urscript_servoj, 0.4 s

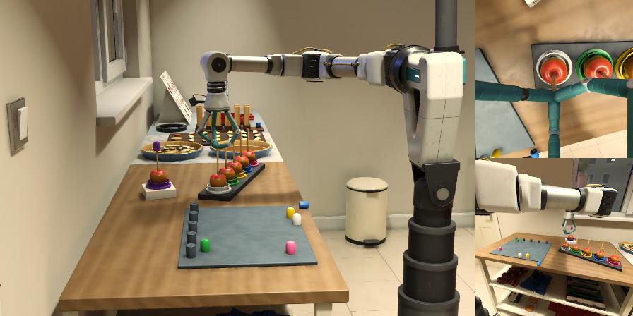R joints 87 63 -80 79 -94 94 -25, 572 -410 941, 0 0 -100, -77 -64 0, 0, tips 0 -5 168, 5 3 168, -5 3 167. Torso joints 340. Base. Camera 571 1597 1379, -3 -98 -22, -100 3 -1
servoj([1.5152, 1.1046, -1.3988, 1.3776, -1.6358, 1.6373, -0.4325])
rq_move(255)
set_thumb([0.000, -0.005, 0.168])
set_index([0.005, 0.003, 0.168])
set_middle([-0.005, 0.003, 0.167])
set_torso([0.340])
set_base([0.000, 0.000, 0.0000])

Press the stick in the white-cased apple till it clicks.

servoj([1.4803, 1.1034, -1.4064, 1.3673, -1.6423, 1.5985, -0.4413])
set_thumb([0.000, 0.001, 0.165])
set_index([-0.001, -0.001, 0.164])
set_middle([0.000, 0.000, 0.164])
